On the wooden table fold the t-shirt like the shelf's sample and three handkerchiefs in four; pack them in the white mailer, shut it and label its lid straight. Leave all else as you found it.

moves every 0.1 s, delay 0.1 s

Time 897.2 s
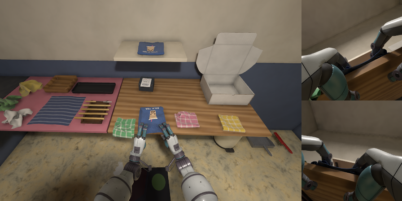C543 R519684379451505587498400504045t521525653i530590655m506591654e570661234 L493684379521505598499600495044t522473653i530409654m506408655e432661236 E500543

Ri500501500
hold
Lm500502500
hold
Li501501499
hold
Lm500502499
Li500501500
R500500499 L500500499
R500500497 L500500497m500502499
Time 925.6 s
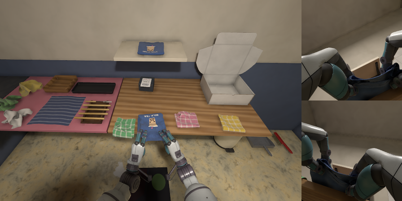C543 R519676365452505587497400505003t521541654i531565655m506564656e573662217 L493670362521505598499600495004t522460654i530436655m505435655e425661215 E500543

R501483501494500500500 L499489506494504500500
R501476501491500500500 L498485509491505499500
R500472504490500500500 L499482511490505499500
R500471506490500500500 L500480512489505499500
R500472509489500500500 L499479513489504500500
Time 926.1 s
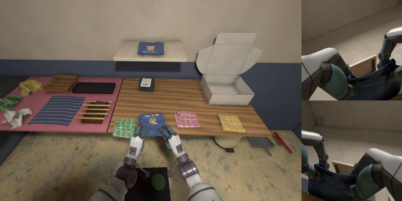C543 R519665367451519585497402520003t521541654i531564655m506564656e579660212 L493663367529520594499598480004t522460654i530436655m505435655e420660214 E500543

R501473512489500500500 L499477515489503500500
R501473514489500501500 L500476515489503499500m501505497
R500474515489500501500 L500475516489503499500
R500474516489500500500 L499475516489502499500
R500474517489500500500 L499475517489502499500
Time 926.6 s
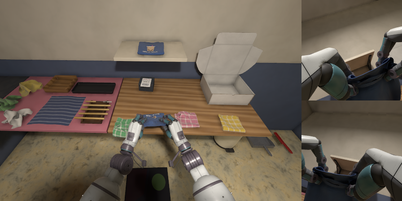C543 R519652374451535580498408539003t521540654i531564655m506564656e588658217 L493651375535537586498592461004t522460654i530436655m506436654e427661214 E500543

R501475517489500500500 L500476517488502499500
R501476518489500500500 L500476518489502500500
R501476518489500500500 L500477518489501500500
R501476519489500500500 L499477519489500500500e555500520
R500477520489500500500 L499478519488500500500e546498526
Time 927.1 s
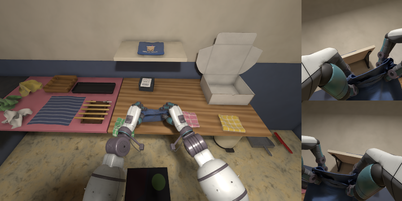C543 R519641382451549572498417555003t521540654i531564655m506564656e596655227 L493641383538552577498583445004t521460654i530436655m506436654e447663218 E500543

R501477520489500500500 L499477520489500500500e532496531
R500477520489500500500 L499478520489499500500e521496534
R500477519490500500500 L500476519489499500500e512495537
R500477518490500499500 L500476518489499500500e503495538
R501475516492500499500 L500475516492499501500e495494536
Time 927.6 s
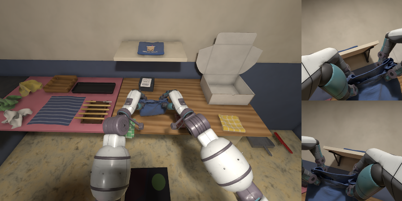C543 R519628393451563560498430572003t521540654i531564655m506564656e606647250 L493628393538567564498569428004t521460654i530436655m506436654e461661239 E500543

R501474514495500500500 L499475514495499501500e489494532
R500474511498501500500 L500474511498499501500e485495528
R500473509e504490520 L500472509500499501500e482495526
R500472508e505489520 L500472508500498502500e481494525
R501471508500500499500e504489519 L501471508500498502500e480493526
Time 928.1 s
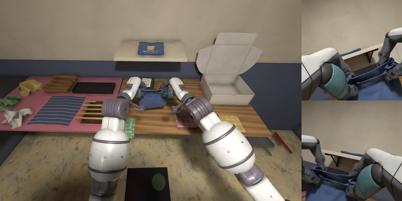C543 R519615399452566558499433575003t521540654i531564655m506564656e609641262 L493615399535571561498566425004t521460654i530436655m506436654e454658253 E500543

R500473507e501491518 L501472508e479492526
R500473507e501491518 L500473507500499501500e478491526
R499472507e501490519 L500472507500499502500e477489527
R499475506e500490517 L501474506500499502500e479489525
R500481505500501499500e500492513 L500480505500499501500e483490520
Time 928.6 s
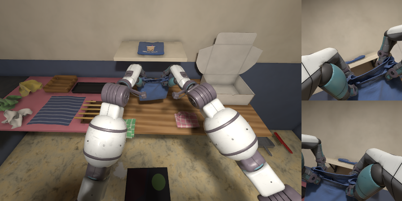C543 R519601403452566557498434575003t521540654i531564655m506564656e609636271 L493600403531572562498566425004t521460654i530436655m506436654e443653267 E500543

R501488503e500496508 L500488503e489494512
R500494501500500500500 Le495497506
hold
hold
hold
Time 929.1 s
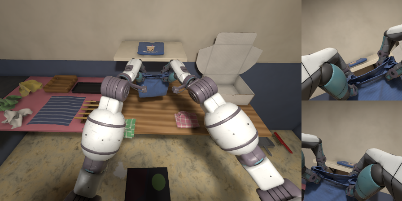C543 R519598403453567558498434575003t521540654i531564655m506564656e609635274 L493597404530572562498566425004t521460654i530436655m506436654e440651271 E500543

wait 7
B500498500
B501495500
B501492500
B502490500
B502487500
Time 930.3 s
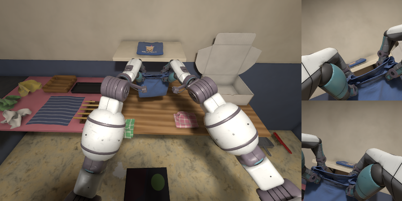C543 R519598403453567558498434575003t521540654i531564655m506564656e609635274 L493598404530572562498566425004t521460654i530436655m506436654e440651270 E500543

B502485499
B502483499
B503481499
B503478500
B503476500
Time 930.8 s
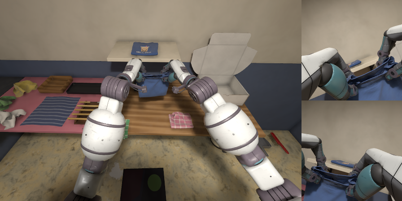C543 R519597403453567558498434575003t521540654i531564655m506564656e609635274 L493597404530572562498566425004t521460654i530436655m506436654e441651271 E500543

B504474500
B504472499
B504470499
B504468499
B505467500
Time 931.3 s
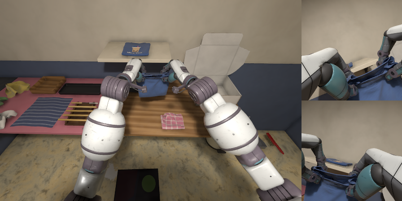C543 R519598403453567558498434575003t521540654i531564655m506564656e609635274 L493598404530572562498566425004t521460654i530436655m506436654e441651270 E500543

B505465499
B505464499
B505463499
B505462499
B506461499
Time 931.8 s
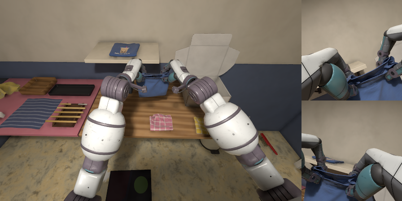C543 R519598403453567558498434575003t521540654i531564655m506564656e609635274 L493598404530572562498566425004t521460654i530436655m506436654e440651270 E500543

B506460499
B506459500
B506458499
B506458499
B505458499
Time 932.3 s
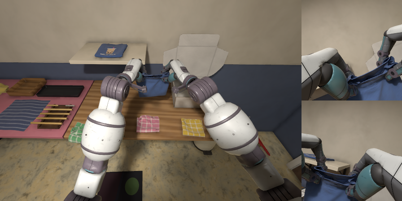C543 R519598403453567558498434575003t521540654i531564655m506564656e607635273 L493598404530572562498566425004t521460654i530436655m506436654e438651270 E500543

B505458499
B506458499
B506459499
B506459499
B506459499
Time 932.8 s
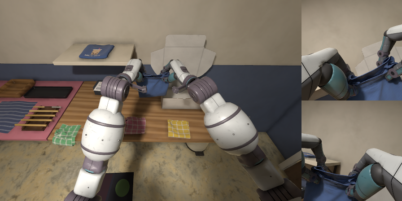C543 R519598403453567558498434575003t521540654i531564655m506564656e609635273 L493598404530572562498566425004t521460654i530436655m506436654e440651270 E500543

B506460499
B505461499
B505462499
B505463500
B505465500
